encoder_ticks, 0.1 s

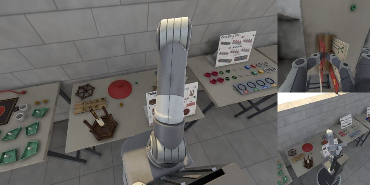R joints 17 39 -18 104 14 41 -56, 561 -285 936, 12 -1 -99, 99 -9 12, 0, tips 0 -11 175, 30 118 163, 0 9 177, -30 120 161. Torso joints 821. Base. Camera 10 132 1681, 55 -19 -81, -33 -95 0
2245,2487,1849,3226,2206,2513,1416,0,0,-11,175,30,118,163,0,9,177,-30,120,161,821,0,0,2048

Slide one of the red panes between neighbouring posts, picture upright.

2228,2446,1831,3229,2173,2556,1426,0,0,12,162,30,111,169,0,-28,155,-30,112,167,821,0,0,2048
